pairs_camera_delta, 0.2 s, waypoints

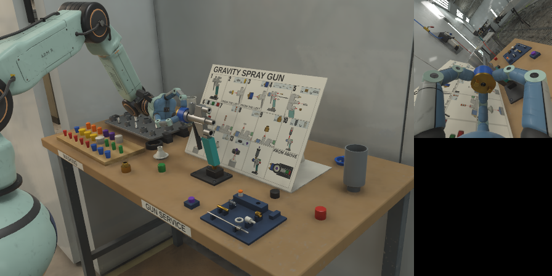R -63 -66 1103, 67 21 -71, -9 98 20, 36, tips 0 -26 132, 23 13 132, -23 14 132. Base. Camera 1268, -7 -93 -35

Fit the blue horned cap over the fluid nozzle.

position x=+0 y=+0 z=+0 rotation rx=+18.2 ry=+5.7 rz=-19.6 grip=-15 thumb thumb_x=+0 thumb_y=+8 thumb_z=-4 index index_x=-10 index_y=-5 index_z=-5 middle middle_x=+9 middle_y=-6 middle_z=-5 | base forward=+0 left=+0 turn_left=+0.0
